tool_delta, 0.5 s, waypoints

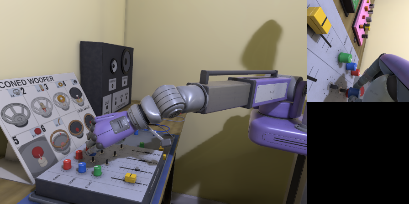R -136 248 488, -57 67 47, -65 -3 -76, 0, tips 14 36 121, 16 62 122, 7 33 70, -8 28 65, -16 31 56. Camera 332, 2 22 98, 100 -7 0

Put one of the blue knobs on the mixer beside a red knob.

R509499507496503501500t503515494i503485496m500500500r500500498l501500501
